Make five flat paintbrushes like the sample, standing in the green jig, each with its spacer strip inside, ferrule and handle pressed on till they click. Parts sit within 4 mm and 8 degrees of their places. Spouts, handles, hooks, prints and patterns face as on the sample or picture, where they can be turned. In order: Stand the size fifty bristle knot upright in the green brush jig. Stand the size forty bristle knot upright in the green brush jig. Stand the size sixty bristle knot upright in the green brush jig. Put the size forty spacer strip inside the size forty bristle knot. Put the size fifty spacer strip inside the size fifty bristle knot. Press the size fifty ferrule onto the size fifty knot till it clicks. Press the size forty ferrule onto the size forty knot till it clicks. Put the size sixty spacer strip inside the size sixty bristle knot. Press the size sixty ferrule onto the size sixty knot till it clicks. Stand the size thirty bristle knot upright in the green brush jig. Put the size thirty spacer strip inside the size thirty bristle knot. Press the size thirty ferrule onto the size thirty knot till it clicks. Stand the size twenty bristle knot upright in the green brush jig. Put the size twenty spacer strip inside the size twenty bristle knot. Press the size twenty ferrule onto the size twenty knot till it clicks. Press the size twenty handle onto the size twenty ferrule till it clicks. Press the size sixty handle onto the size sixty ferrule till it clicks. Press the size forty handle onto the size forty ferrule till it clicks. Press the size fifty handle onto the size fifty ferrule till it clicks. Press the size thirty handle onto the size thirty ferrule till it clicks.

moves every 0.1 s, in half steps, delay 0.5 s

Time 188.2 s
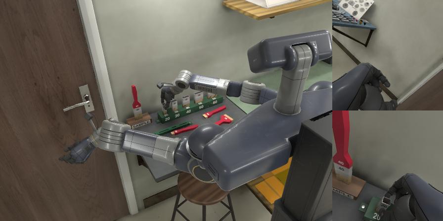C536 R481713551477597492462499593013t515527624i516567626m506542569r490540561l478540555e578668503 L377707464413544523524496597017t515476625i516430626m506456574r490460566l479461559e449644418

R578532437498502506500m500501501e584540506
R574548442496502505500
R560560452496502505500
R543566466496502505500
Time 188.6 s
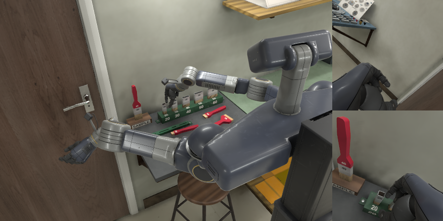C536 R489706545475596491463499593016t515525624i515569626m506543573r490540565l479539558e589669508 L377707464413544523524496597017t515476625i516430626m506456574r490460566l479461559e449644418

R527554478
R515536489
R505520497
hold
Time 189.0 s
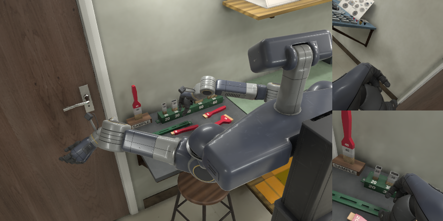C536 R505712532470595490465499594016t515525624i515569626m506543574r490540566l479539559e608679509 L377707464413544523524496597017t515476625i516430626m506456574r490460566l479461559e449644418

hold
hold
R504502498
R504510498e502498501
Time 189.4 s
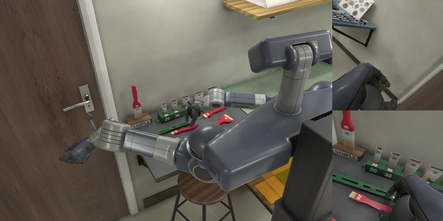C536 R512724527468594489466500594016t515525624i515569626m506544574r490540566l479539559e616688505 L377707464413544523524496597017t515476625i516430626m506456574r490460566l479461559e449645418

R504518498499500502500
R503522500
R503524500
R503522500t500505500i500494500
R504516498
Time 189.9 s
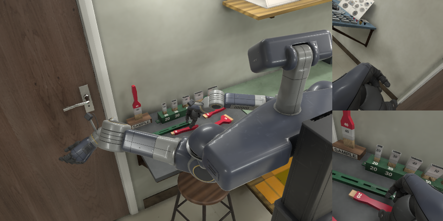C536 R512725527468594489466500594016t515525624i515569626m506544574r490540566l479539559e616689505 L377707464413544523524496597017t515476625i516430626m506456574r490460566l479461559e449645418

R504508498t500505500i501493500
R503504500t500505500i501493500
Rt500504500i501493500
Rt500502499i500497499
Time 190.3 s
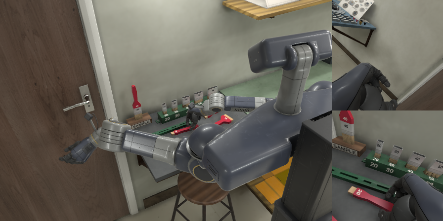C536 R512730527468594488466500594016t515525624i515569626m506544574r490540566l479539559e617690504 L377707464413544523524496597017t515476625i516430626m506456574r490460566l479461559e449645418

Rt500506498i501493497m500500499r500500499l500500499
Rt501511497i502490496m500500497r500500497l500500498
R501500498t501513496i502489496l501500497
R501498498t501512497m500500497r500500497
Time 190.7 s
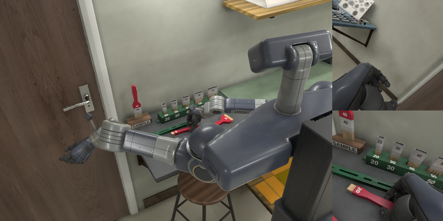C536 R512733527468594488466500594007t515530625i516561626m506544574r490540566l479539559e617692503 L377707464413544523524496597017t515476625i516430626m506456574r490460566l479461559e449645418

R501490498i501490497m500500497r500500497l501501497
R501480498t500507498i500494498m500500497r500500497
R501464498504496498500t500504499i500496499m500500497r500500497
R500450500508492497500t500505499m500500497r500501498l499501499e496470517
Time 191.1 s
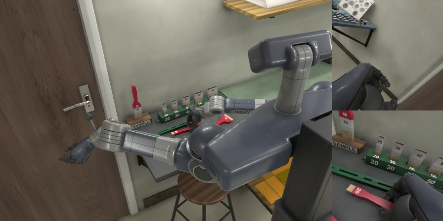C536 R512733527468594488466500594006t515530624i516559625m506544573r490540565l479539558e617692503 L377707464413544523524496597017t515476625i516430626m506456574r490460566l479461559e449645418

R497450500515488495500e493464520
R496456499523482491500m500499500r499501500e490466518
R493458499525480490500e491466516
R494458500526478488500
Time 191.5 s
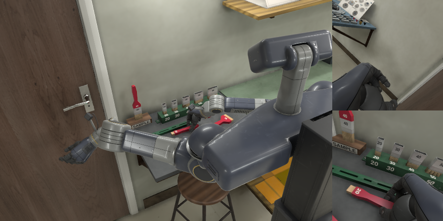C536 R512731527468594488466500594006t515531624i516559626m506544569r490540561l480540555e617691503 L377707464413544523524496597017t515476625i516430626m506456574r490460566l479461559e449645418

R494460500528478489500
R493462502528478489500t501505499r500500501l501500501
R492462503528478489500
R492462501528478489500
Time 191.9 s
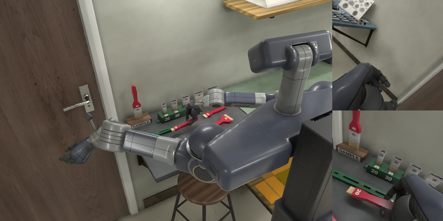C536 R511721527473596497457491590006t515531624i516560626m507544567r490541559l478540554e615684507 L377707464413544523524496597017t515476625i516430626m506456574r490460566l479461559e449645418

R492462501528478489500e492458512
R492462503528478489500e494458510
R490464505528478489500
R489464506528478489500
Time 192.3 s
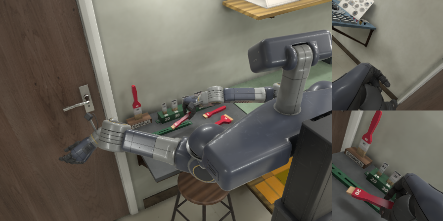C536 R509712528481597513441478578006t515531624i516560626m507543568r490541560l478541554e613676510 L377707464413544523524496597017t515476625i516430626m506456574r490460566l479461559e449645418

R489464506526478488500
R488466505526478488500
R486468507528478489500
R487468510528478489500
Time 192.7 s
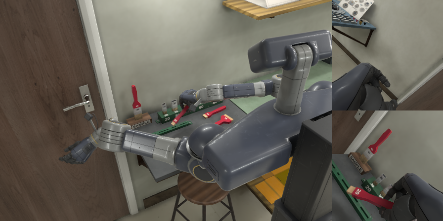C536 R507704530486594531427469561006t515531625i516560626m507543568r490541560l479541555e612668513 L377707464413544523524496597017t515476625i516430626m506456574r490460566l479461559e449644418

R485470511528478489500e497464503
R482472511526478491500
R482472511526478491500
R481474513528478489500
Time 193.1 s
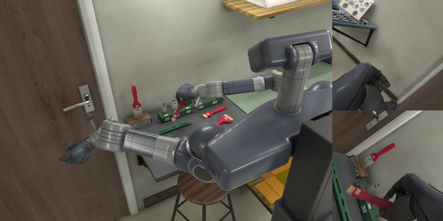C536 R504696532488587548415466540006t515531625i516560626m507543568r490541560l479541555e611661514 L377707464413544523524496597017t515476625i516430626m506456574r490460566l479461559e449644418

R480476514528478489500
R478480516528478489500
R477484517528478489500t501506498i501494498m500501500
R476488519526478488500i501495499
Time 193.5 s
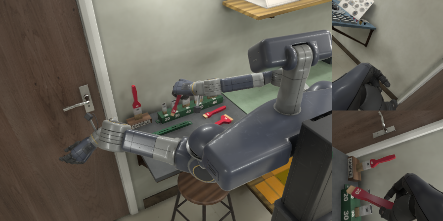C536 R500689535485576563407467517006t515531625i516560626m507543568r490541560l479541555e609653515 L377707464413544523524496597017t515476625i516430626m506456574r490460566l479461559e449645418

R475488520528478489500
R475492520528478489500t500505499
R475498520528478489500t500505499i501493498
R477502520528478489500t500504499i500494498r500501499
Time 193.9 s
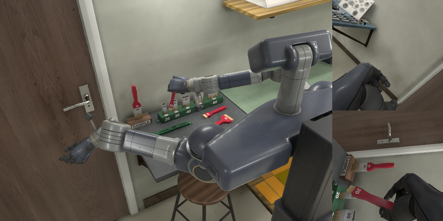C536 R494683539479563575404474495006t515531625i516560626m507543568r490541560l479541555e608648514 L377707464413544523524496597017t515476625i516430626m506456574r490460566l479461559e449645418

R480510517523480491500t501506499i501494498
R483514514518484492500t501505499i501495499
R491516508511490496500
R497512503506496500500t500505499
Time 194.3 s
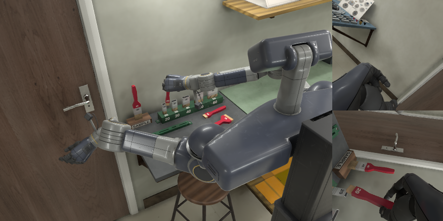C536 R488681544471548583404487474006t515532624i516560626m507544568r490541560l479541555e604643514 L377707464413544523524496597017t515476625i516430626m506456574r490460566l479461559e449645418

R504508501i500495498
hold
hold
hold
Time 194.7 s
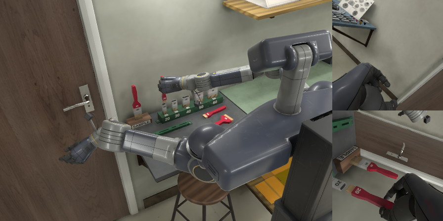C536 R482683548461536585409500459006t515531624i516560626m507544568r490542560l479541555e601642513 L377707464413544523524496597017t515476625i516430626m506456574r490460566l479461559e449645418

R503500500498498499500
R502502501498496499500
R503504500
R503508497
